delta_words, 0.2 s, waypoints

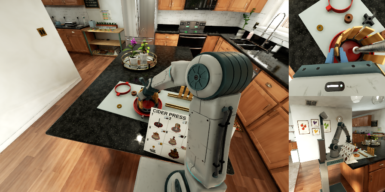R -25 539 531, -34 86 38, 75 0 66, 18. Base. Head 11 44. Camera 713, 0 70 72, 100 0 0

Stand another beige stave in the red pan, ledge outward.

R right 4 up 26 near 2 cw 1 B500500500
